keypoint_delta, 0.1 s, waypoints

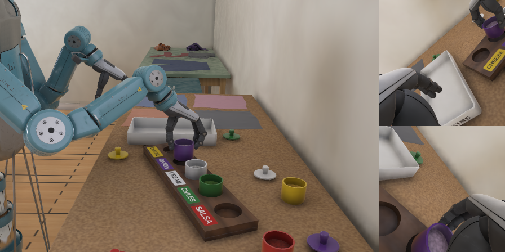R -4 381 963, 0 100 0, 93 0 36, 52, tips 15 12 124, 21 79 125, 4 79 125. L -235 310 1158, 0 100 0, -98 0 -20, 96, tips 15 12 123, 21 -106 124, 4 -106 125. Base. Camera 458, 1 32 95, 100 -3 0

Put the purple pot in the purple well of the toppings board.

R500512500514499505486499495t501514499i499491499m500495499 L500500500 B500500500
